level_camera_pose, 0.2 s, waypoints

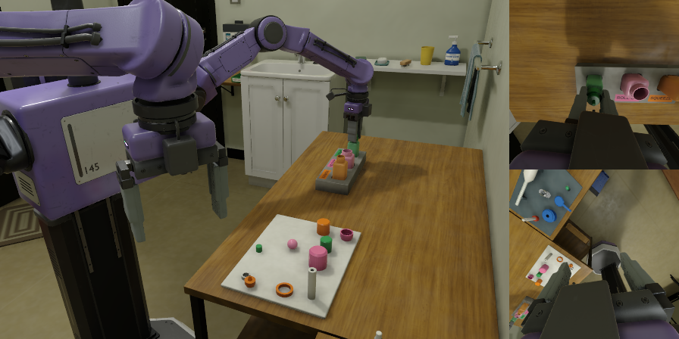R -102 265 433, 0 100 0, -89 0 -46, 94. L 317 491 1278, 0 100 0, -57 0 -82, 27. Base. Camera 595, -1 43 90, 100 3 0
R475566358500600500411500454094 L579623570500600500443500418027 B500500500

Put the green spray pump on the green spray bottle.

L579623570500600500406500465022
